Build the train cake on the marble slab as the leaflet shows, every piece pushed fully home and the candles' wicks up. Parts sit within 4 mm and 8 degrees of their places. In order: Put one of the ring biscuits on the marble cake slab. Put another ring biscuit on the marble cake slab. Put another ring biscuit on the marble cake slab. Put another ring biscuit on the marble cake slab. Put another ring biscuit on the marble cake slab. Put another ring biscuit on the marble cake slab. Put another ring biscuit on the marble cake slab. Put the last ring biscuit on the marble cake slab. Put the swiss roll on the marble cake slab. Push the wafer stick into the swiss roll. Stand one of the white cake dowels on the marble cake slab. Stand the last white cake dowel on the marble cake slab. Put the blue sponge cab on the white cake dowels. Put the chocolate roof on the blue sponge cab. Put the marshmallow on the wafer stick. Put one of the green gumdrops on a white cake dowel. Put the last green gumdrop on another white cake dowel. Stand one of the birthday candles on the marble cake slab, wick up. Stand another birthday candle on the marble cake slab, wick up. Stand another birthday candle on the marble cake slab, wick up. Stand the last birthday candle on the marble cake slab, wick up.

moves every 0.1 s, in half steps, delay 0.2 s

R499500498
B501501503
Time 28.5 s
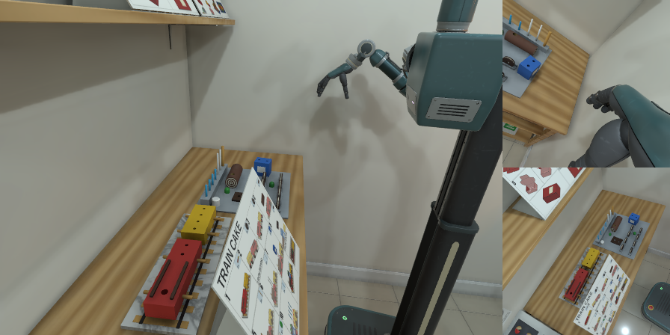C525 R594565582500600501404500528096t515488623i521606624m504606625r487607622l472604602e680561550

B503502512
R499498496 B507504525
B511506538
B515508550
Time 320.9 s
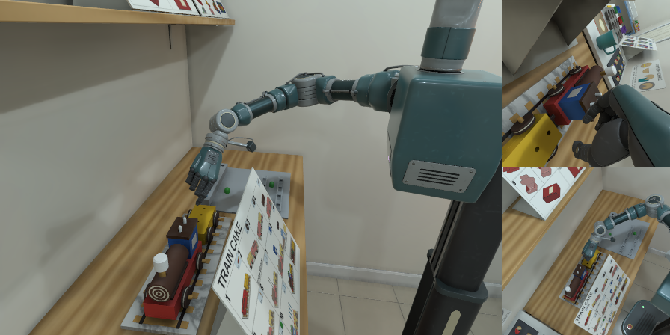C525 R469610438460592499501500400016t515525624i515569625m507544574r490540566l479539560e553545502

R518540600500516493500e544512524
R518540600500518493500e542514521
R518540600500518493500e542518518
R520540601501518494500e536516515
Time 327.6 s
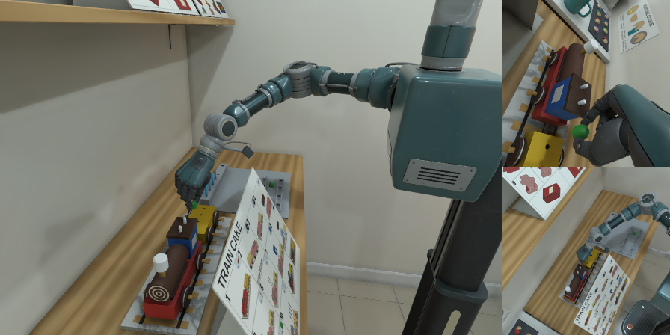C525 R463607420476597510461500408009t515530624i516562626m507544569r490541561l479540556e540534491

R494498464
R499504487
R502506499
hold
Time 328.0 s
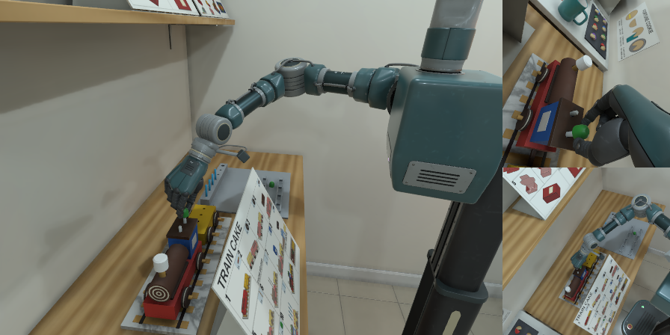C525 R461606411476597510461499408009t515530624i516562626m507544569r490541561l479540556e535533485

hold
R502500496
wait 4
R503500498
hold
hold
hold
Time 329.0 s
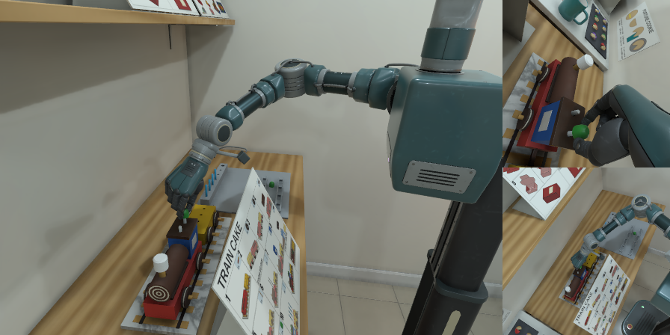C525 R462606412476597509461499408009t515530624i516562626m507544569r490541561l479540556e535533485

R501502497501500502500
R501504497
R502506496501500502500
R502508496
R502508496
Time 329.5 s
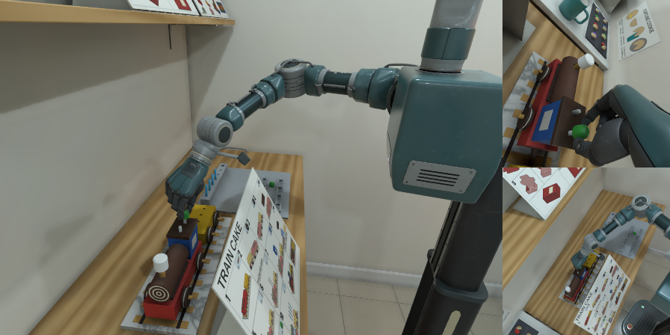C525 R462607412475596510461499408009t515530624i516562626m507544569r490541561l479540556e535533485

R501506497
R501504497
hold
hold
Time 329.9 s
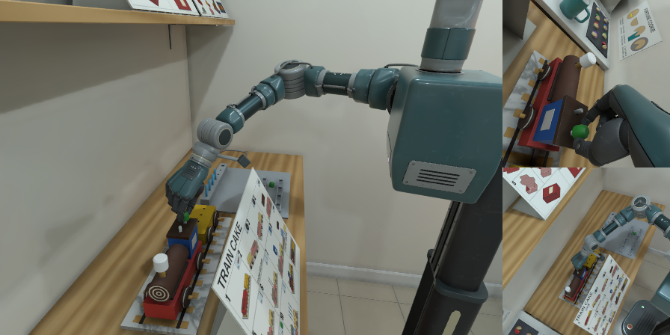C525 R462609412475596510461499408009t515530624i516562626m507544569r490541561l479540556e535534485

hold
R503502498499500503500t501505499m500500499l500500499
R503506498
R503508498
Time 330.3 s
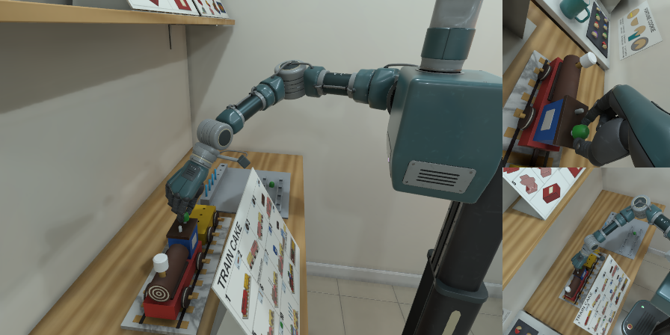C525 R461609412474596510461499408009t515530624i516562626m507544569r490541561l479540555e535534485

R501508497
hold
hold
hold
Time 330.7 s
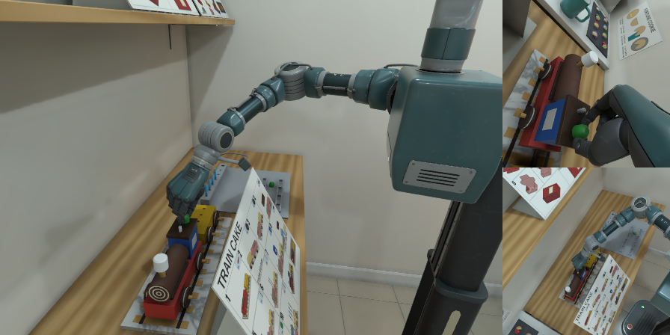C525 R462610412474596509461499408009t516530624i516562626m507544568r490541561l479540555e535535485

hold
hold
hold
hold
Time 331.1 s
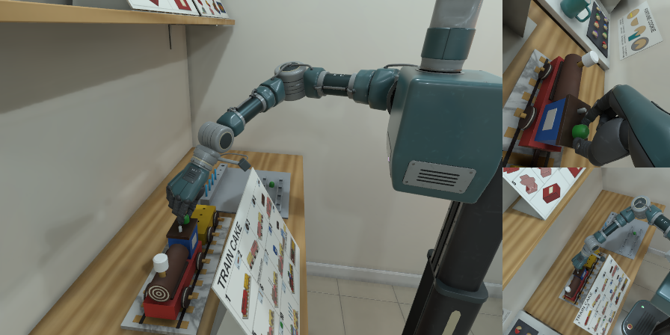C525 R462610412474596509461499408009t516530624i516562626m507544568r490541561l479540555e535535485

Rt500503499i500497499
Rt500501500i500499500
Rt500499500i500501500
Rt500498500i500502500
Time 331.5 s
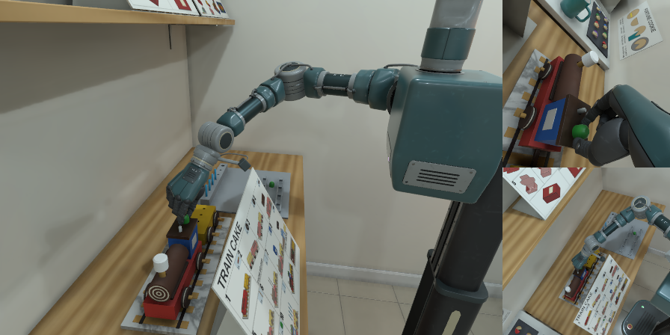C525 R462610412474596509461499408009t516529624i515563626m507544568r490541561l479540555e535535485

Rt500498500i500502500
Rt500497500i500503500
Rt500496500i500506500m500500502r500500502l500500501
Rt500498500m500499503l500499502
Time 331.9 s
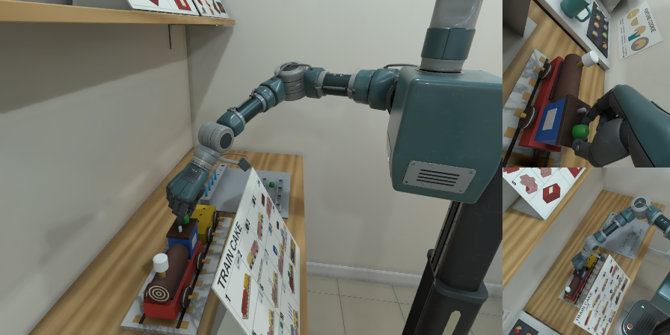C525 R462610412474596509461499408013t516527624i516565626m507544568r490541561l479540555e535535485

Rt500499500m500499504r500500502l500499503
Ri500500499r500500502
Rm500500502r500500502l500500502
Rm499501502r500500502
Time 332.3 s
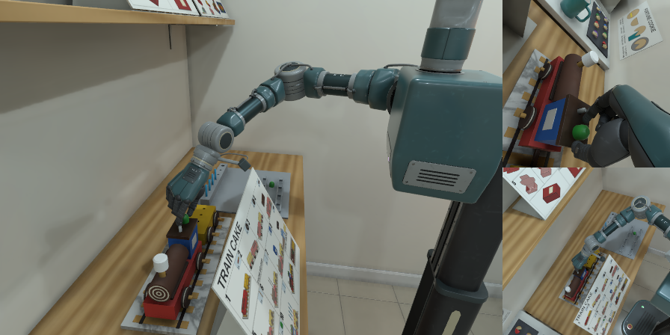C525 R462610412474596509461499408017t515524624i516570626m507543572r490541563l478539558e535535485

Ri499500500r500500502l501500502
hold
Rm500500501
R501498497
R502484499
R506466501i500499500
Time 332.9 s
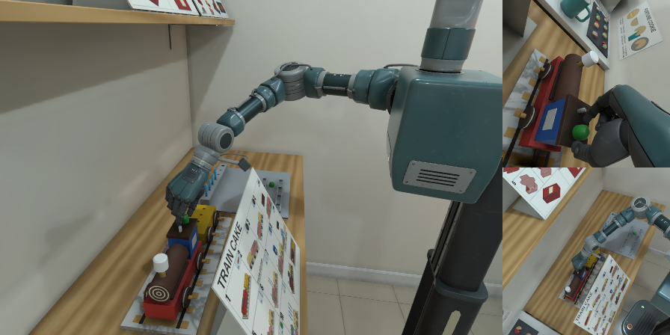C525 R462610412474596509461499408017t515524624i515570625m506543574r490541566l479539560e535535485

R513462513e512478519
R520474528499500498500e521486529
R531494549498500497500e534498542
R541508569497500495500e548508553
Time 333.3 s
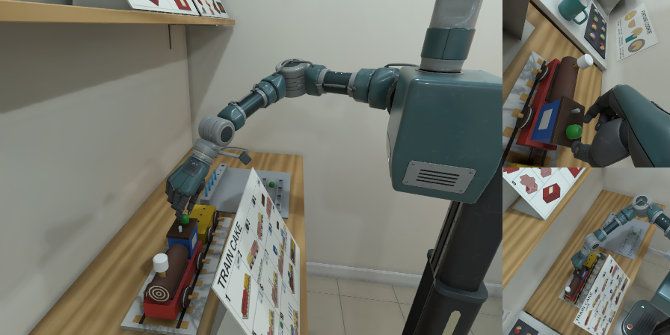C525 R463605414474596509461499408017t515524624i515569625m506543574r490541566l479539560e538531489

R550520582498500494500
R553524587498500494500
R554528589498500494500
R555530590497500492500e573524551
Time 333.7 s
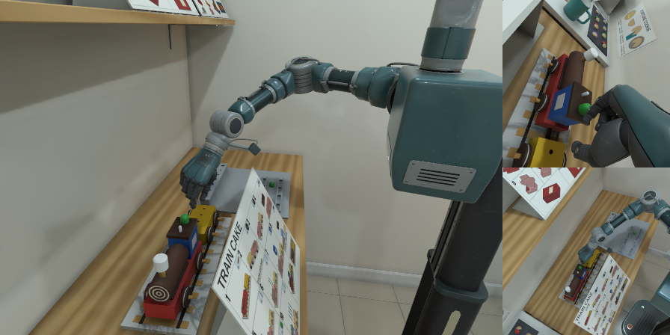C525 R471607428477597508461498408017t515524624i515569625m506543574r490541566l479539560e549534500

R555530590497500492500e570522543
R554530589498500494500e572522539
R554530589500500493500e572518535
R555530590498500494500
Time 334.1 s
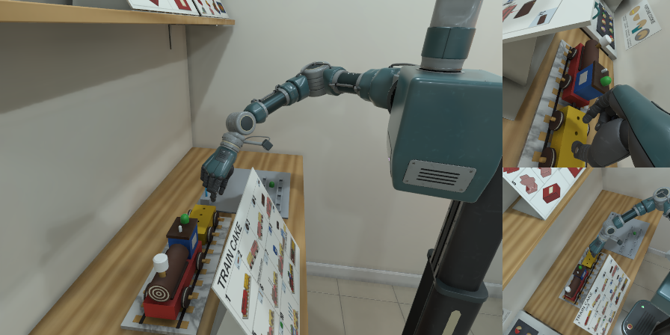C525 R482613447481598506461498408017t515524624i515569625m506543574r490541566l479539560e565538510

R555528590497500492500
R555530590497500492500
R552530590498500494500e557510516
R554530589498500494500
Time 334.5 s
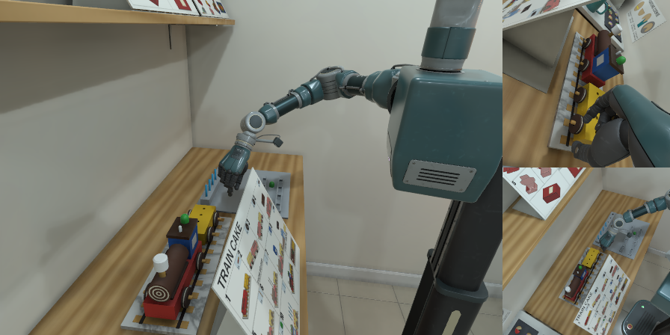C525 R494619466486599505461499408017t515524624i515569625m506543574r490541566l479539560e579542515

R554530589500500493500
R554528592500500493500
R554530592497500492500
R554530592497500492500e533506503
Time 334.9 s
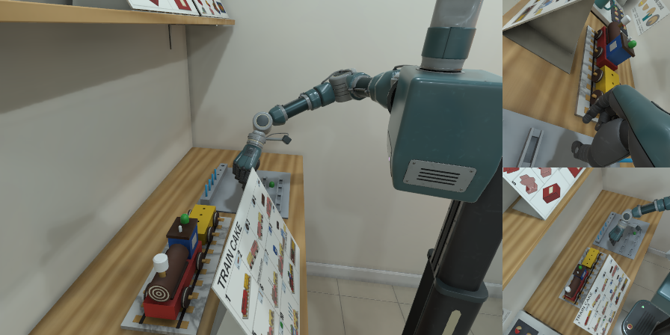C525 R505626485491599504461500408017t515524624i515569625m506543574r490541566l479539560e590544518

R554530589498500494500e523504502
R552528590498500494500
R554528589498500494500
R553526587498500494500
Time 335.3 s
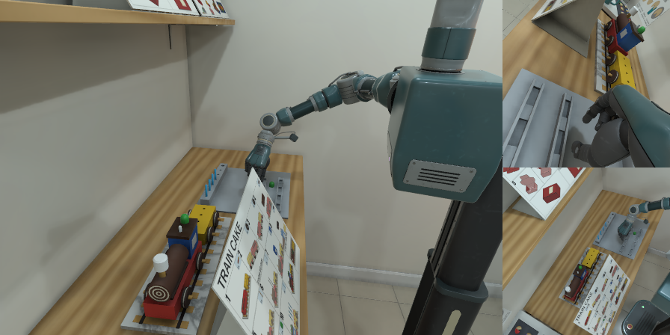C525 R516632504495600502461500408017t515524624i515569625m506543574r490541566l479539560e596545518

R545522574500500493500
R534516557
R520508532501500497500
hold
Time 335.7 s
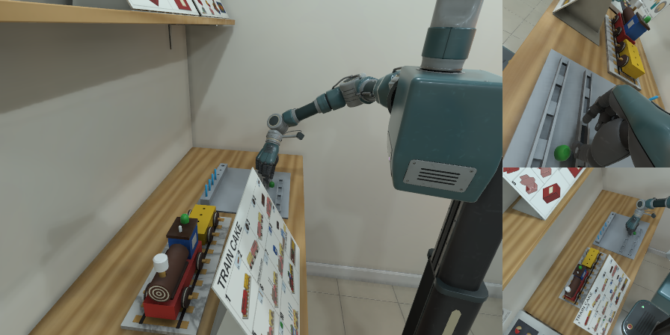C525 R526637521499600500461500408017t515524624i515569625m506543574r490541566l479539560e597548518

hold
hold
hold
hold
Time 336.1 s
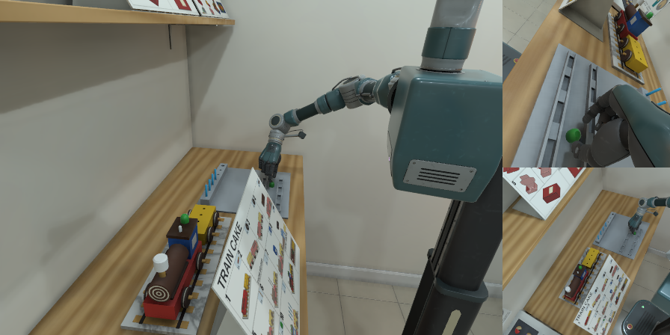C525 R528638524500600500461500408017t515524624i515569625m506543574r490541566l479539560e597548518

hold
hold
R501498497
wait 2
R501512497
R502524496e483510496
R502532496
R502526499
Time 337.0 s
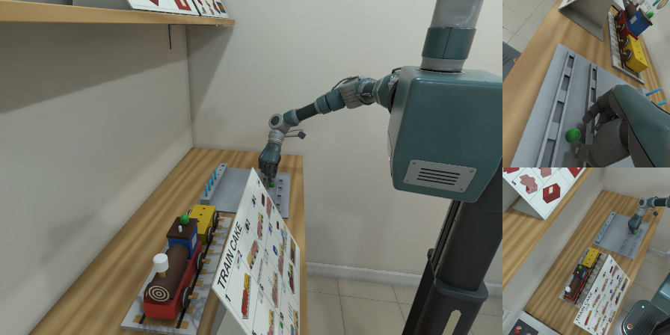C525 R528640524500600500461500408017t515524624i515569625m506543574r490541566l479539560e595549517

R502518496
hold
hold
R502498499
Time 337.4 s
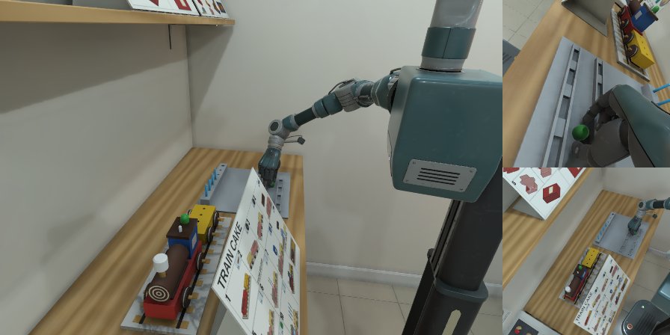C525 R528645524500600500461500408017t515524624i515569625m506543574r490541566l479539560e594551517

Rt500505500i500495500
hold
Rt499505500i500495500
Rt499504500i500495500
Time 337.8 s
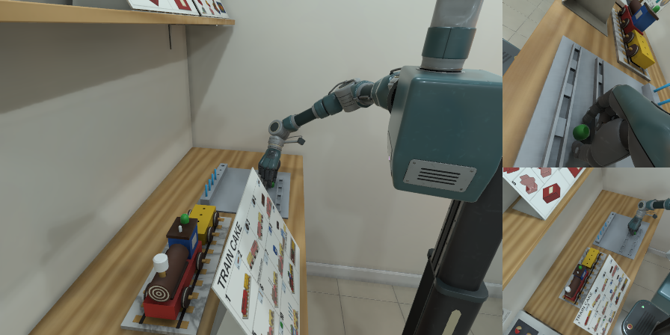C525 R528645524500600500461500408014t515527624i515567625m506543574r490541566l479539560e594551517

Rt500504500i501495500
Rt500501499i500498499
Rt501504499i501496499m500500498r500500498l500500498
Ri500496499m500500497r500500497l500500497
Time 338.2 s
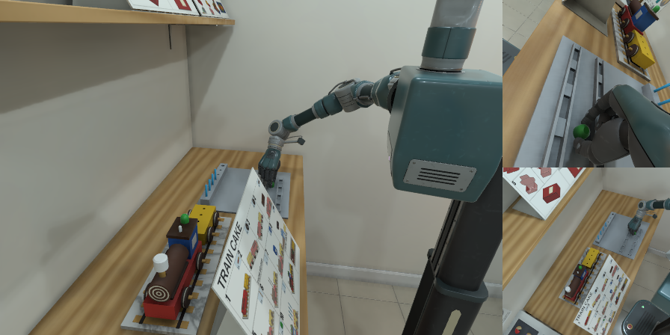C525 R528645524500600500461500408009t515530625i516563626m506543574r490541566l479539560e594551517

Rt500505499i500495499m500500497
Rt500505499m500500497r500500497l500500498
hold
hold
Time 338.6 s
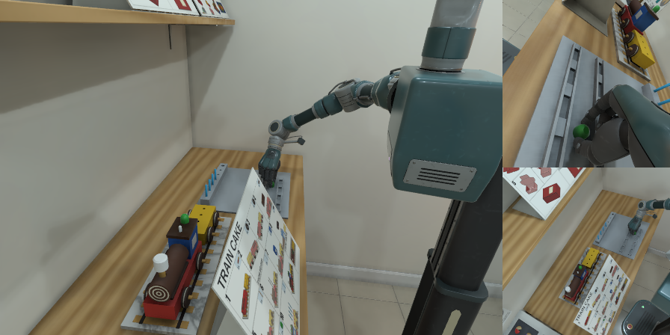C525 R528645524500600500461500408008t515530624i515563626m506544571r490540563l479539557e594551517

R500480493m500500498r500501499l500501499
R500462488502502499500
R494454473500504500500
R490458454500506500500
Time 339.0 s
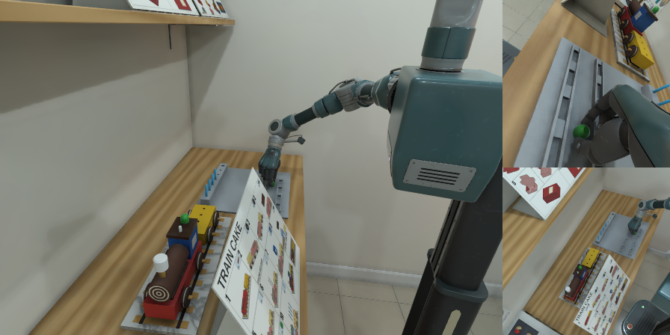C525 R527641523500600501461501408008t515530624i515563626m506544569r490541561l478540555e595549517

R479462430500508500500
R472466411500510500500e508478505
R464468399500512500500
R463470398500512500500
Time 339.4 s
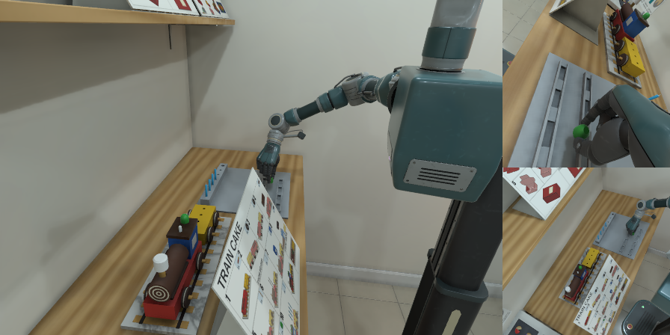C525 R523634511500600501456501410008t515530624i515563626m506544568r490541561l478540555e599545518

R463472398500512500500
R461474397498512501500
R459474398498512501500
R457474399498512501500e457490496
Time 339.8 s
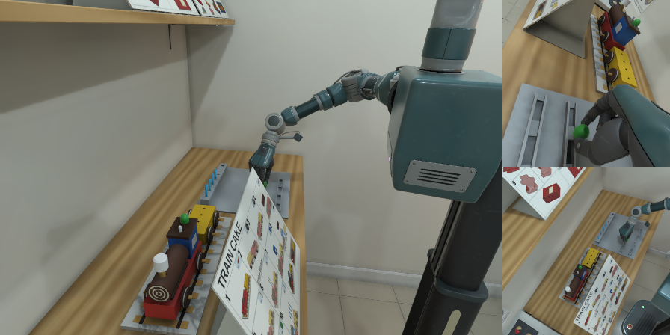C525 R515628491500600501448501415008t515530624i515563626m506544568r490541561l478540555e597543519

R457474399500510500500
R454472399501510502500
R454474399500512500500
R453474400500512500500
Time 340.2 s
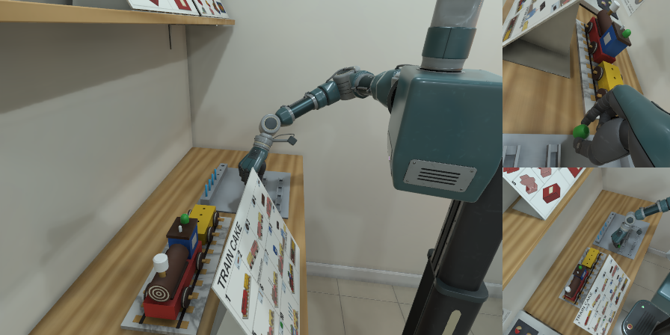C525 R506623471500600501442501419008t515530624i515563626m506544568r490541561l478540555e587541517

R451474401500512500500e422480478
R451474401498512501500
R449474402498512501500
R452476402500512500500
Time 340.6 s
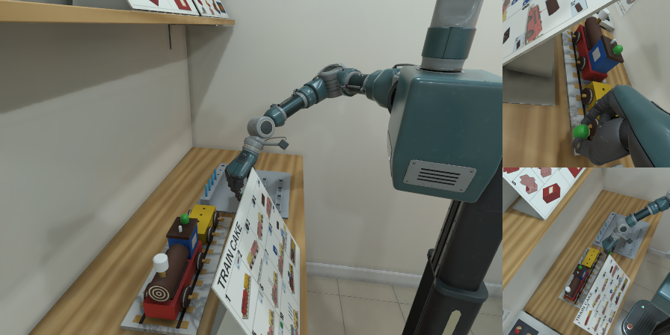C525 R495618451500600500435500424008t515530624i515563626m506544568r490541561l478540555e571537513

R448474403501512502500
R448474403501512502500e421492451
R446474404500512500500e422490445
R444474405500512500500e426494440
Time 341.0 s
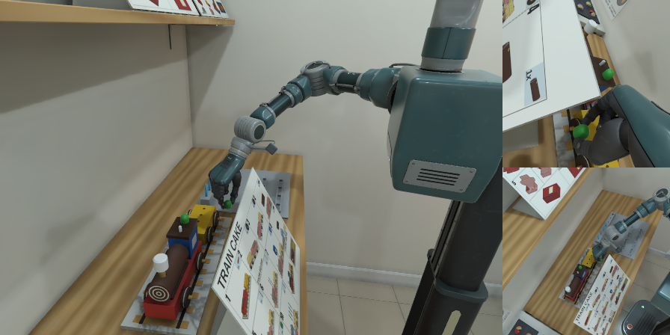C525 R485613431500600500429500429008t515530624i515563626m506544568r490541561l478540555e555536504

R441476407500512500500e428498435
R440478410498512501500e432498430
R442480421500512500500
R444476434501510502500
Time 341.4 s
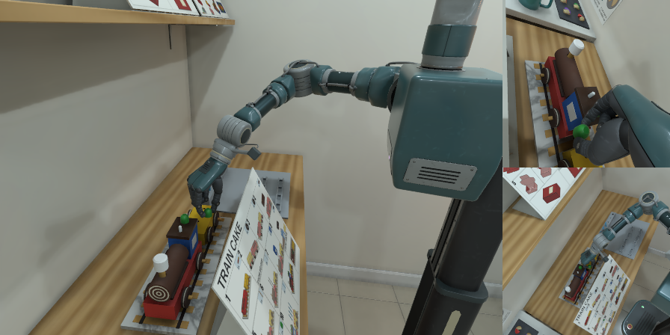C525 R473609413500600500424500435008t515530624i515563626m506544568r490541561l478540555e539535491

R449486454501508502500
R455492474499506503500
R472500489
R490506495
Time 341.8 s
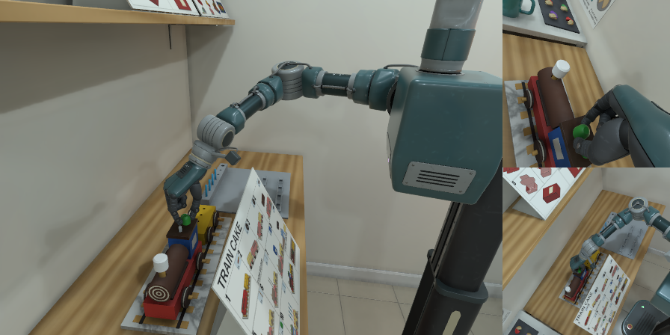C525 R462605403500600500420500440008t515530624i515563626m506544568r490541561l478540555e531535480

R501506497
hold
hold
hold
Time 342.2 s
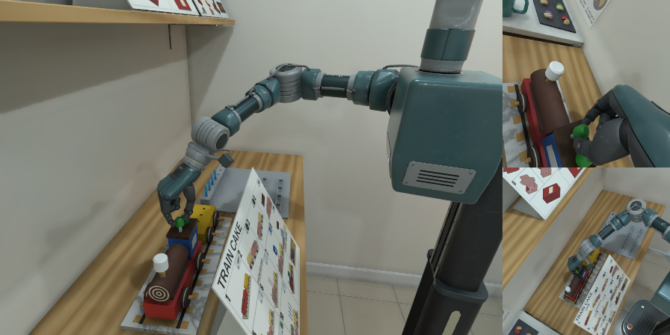C525 R460606403499600500420499440008t515530624i515563626m506544568r490541561l478540555e531535479

hold
hold
hold
R503500498
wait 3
R501502497
R502504499
R502506499
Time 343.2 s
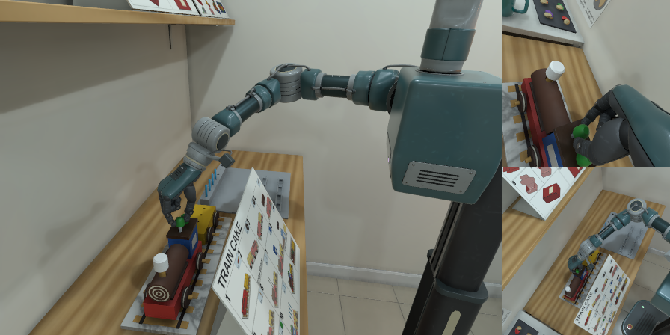C525 R460607403499600500420499440008t515530624i515563626m506544568r490541561l478540555e531536479

R502506499
R501508497
R502508496
hold
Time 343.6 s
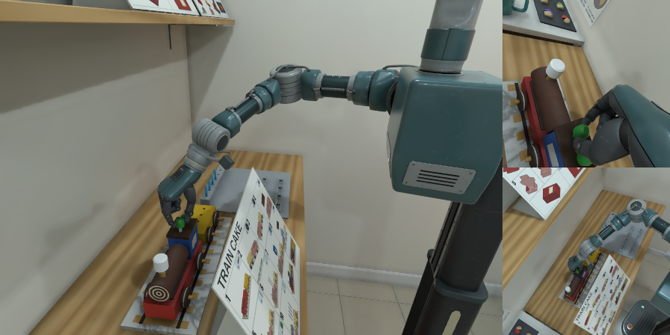C525 R460608403499600500420499440008t515530624i515563626m506544568r490541561l478540555e531537479

hold
hold
R501502497
R501506497
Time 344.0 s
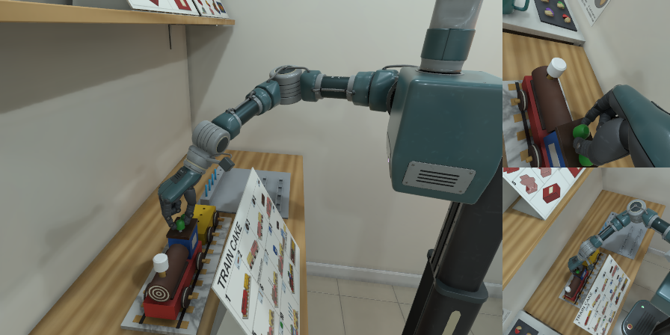C525 R460609403499600500420499440008t515530624i515563626m506544568r490541561l478540555e531537479

R502508496
R503508498
R502504499501500502500
hold
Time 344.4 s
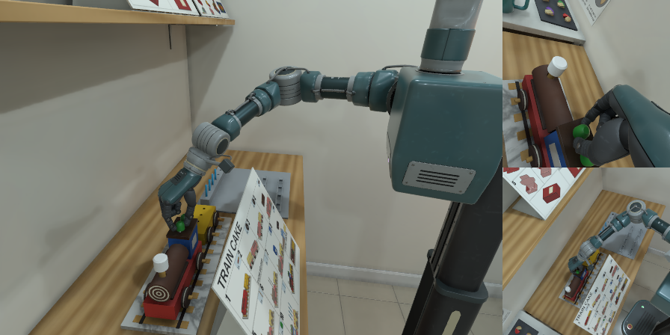C525 R460610403499600499420499440008t515530624i515563626m506544568r490541561l478540555e531538479

hold
R502500496
hold
hold
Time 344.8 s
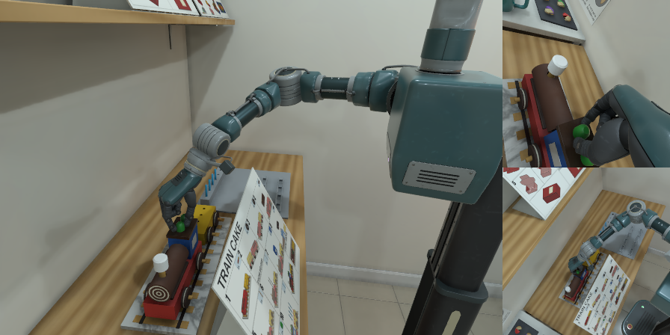C525 R460610403499600500420499440008t515530624i515563626m506544568r490541561l478540555e531538479

hold
Rt500502499i500498499
Rt501500500i500499500
Rt500499500i500501500
Rt500498500i500502500
Rt500498500i500503500
Rt500497500i500503500
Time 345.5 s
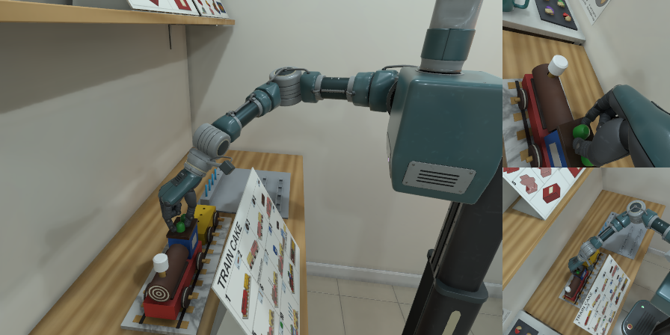C525 R460610403499600500420499440010t515529624i515564626m506544568r490541561l478540555e531538479

Rt500496500i500505500m500500502r500500502l500500502
Rm500499503
Rm500499503
Rm500500502r500500502l500500502
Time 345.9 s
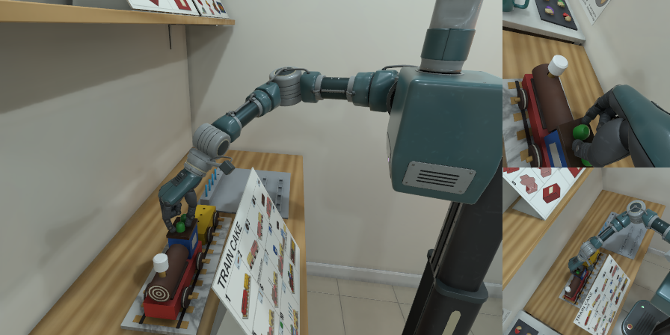C525 R460610403499600500420499440016t515525624i515568626m506544569r490541562l478540556e531538479

Rm500500502
Rm500500502r499500502
Rm500501502r500499501l501499501
Rr500499501
Rr500499501
R501496497
R501484497
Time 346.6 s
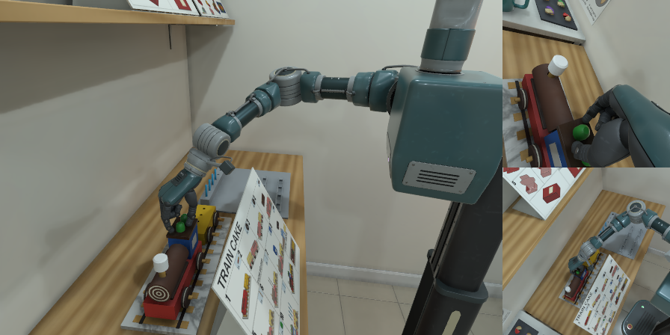C525 R460610403499600500420499440018t515524624i515570626m506544574r490540566l479539559e531538479

R501468497
R503462498e501474502
R503466498
R501480497
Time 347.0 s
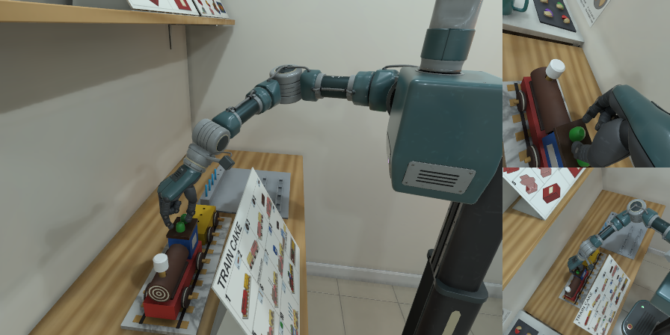C525 R460605403499600500420499440018t515524624i515570626m506544574r490540566l479539559e531535479

R501494497
hold
hold
hold
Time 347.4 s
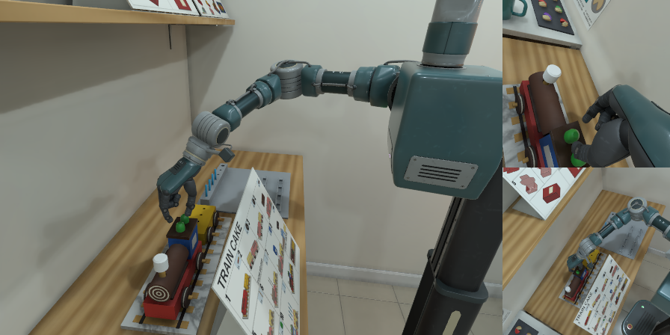C525 R460603403499600500420499440018t515524624i515570626m506544574r490540566l479539559e531533479

Rt500499500i500501500m500500501
Rt500492502i501510502m499501510
Rt500479502i504523502m498514535
Rt500472500i504526500m499536547
Rt500473497i506522497m500557537
Ri505514497m502542515
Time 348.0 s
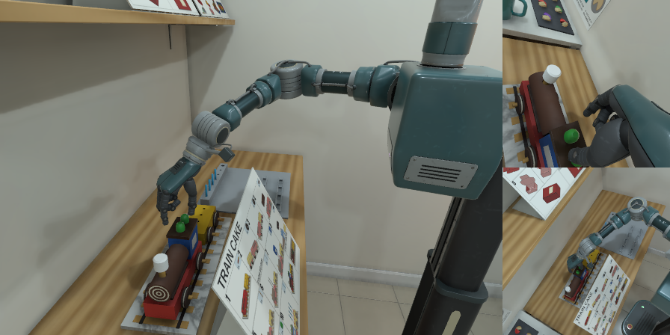C525 R460603403499600500420499440056t515504627i519592628m505557611r490540566l479539559e531533479

Rm502526501
Rm501511499
hold
Rt500502501i500498501m500500499
